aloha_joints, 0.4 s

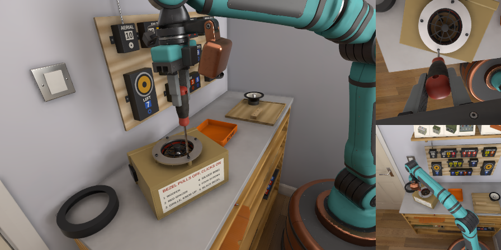R joints -39 11 67 0 102 -137, 600 433 1143, 0 0 -100, -7 -100 0, 30. Camera 377 824 1301, 43 -78 -46, -90 -43 -10
[-0.679, 0.197, 1.169, -0.005, 1.774, -2.395, 0.27]

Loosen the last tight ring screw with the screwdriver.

[-0.680, 0.200, 1.164, -0.006, 1.773, -1.342, 0.19]
